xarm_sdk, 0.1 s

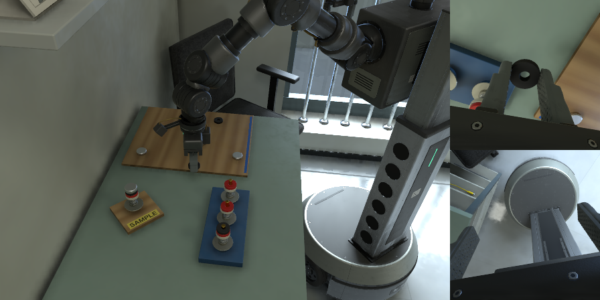R 312 55 1075, 0 0 -100, 0 -100 0, 110. L 80 778 899, 0 0 -100, 88 -47 0, 30. Base. Camera -642 1152 1616, 64 -42 -64, -53 -85 2
right.set_servo_cartesian([311.5, 55.4, 1075.1, 180.0, 0.0, 0.0])
right.set_gripper_position(850)
left.set_servo_cartesian([80.4, 778.2, 898.7, 179.8, -0.1, 61.8])
left.set_gripper_position(231)
base.move(0.0, 0.0, 0.0)

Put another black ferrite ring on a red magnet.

right.set_servo_cartesian([311.5, 55.5, 1075.1, 180.0, 0.0, 0.1])
left.set_servo_cartesian([20.9, 773.7, 914.5, 180.1, 0.0, 56.9])
left.set_gripper_position(196)
base.move(0.0, -0.1, 0.0)
